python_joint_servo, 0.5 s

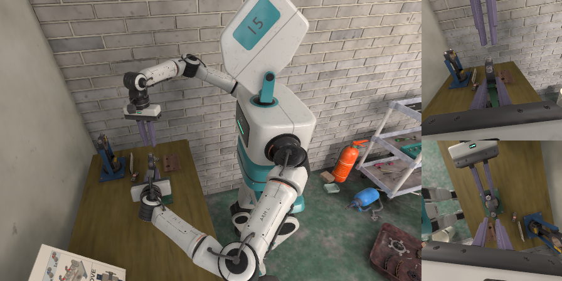R joints 116 14 -101 70 -63 92 -18, 511 -50 1111, -1 6 -100, 96 -29 -3, 22. L joints 68 49 -78 96 -43 40 -70, 510 26 1014, 13 -93 -35, -99 -14 0, 23. Torso joints 383. Base. Camera 329 669 1648, -8 -79 -61, -99 11 -2
right.servo_j([2.022, 0.246, -1.763, 1.225, -1.094, 1.610, -0.320])
right.gripper.move(0.022)
left.servo_j([1.183, 0.862, -1.359, 1.670, -0.752, 0.696, -1.213])
left.gripper.move(0.023)
torso.move(0.383)
base.move(0.000, 0.000, 0.000)

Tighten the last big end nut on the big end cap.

right.servo_j([2.135, 0.410, -1.749, 1.374, -1.036, 1.685, -0.315])
right.gripper.move(0.070)
left.servo_j([1.184, 0.862, -1.359, 1.669, -0.753, 0.697, -1.214])
left.gripper.move(0.000)
